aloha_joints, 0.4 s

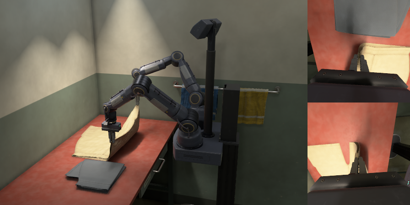R joints 17 34 30 85 -38 73 -67, 517 -230 1064, 0 1 -100, -100 0 0, 2. L joints 6 44 12 86 -35 57 -67, 536 204 958, 0 0 -100, 100 -1 0, 8. Torso joints 584. Base. Camera -191 1757 1768, 27 -91 -32, -96 -28 -2
[0.111, 0.770, 0.215, 1.505, -0.612, 0.986, -1.161, 0.07, 0.293, 0.588, 0.522, 1.483, -0.655, 1.268, -1.163, 0.02, 0.584, 0.000, 0.000, 0.000]

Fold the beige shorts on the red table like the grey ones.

[0.110, 0.772, 0.215, 1.495, -0.611, 0.993, -1.165, 0.04, 0.284, 0.598, 0.520, 1.457, -0.657, 1.282, -1.167, 0.01, 0.584, 0.000, 0.000, 0.000]
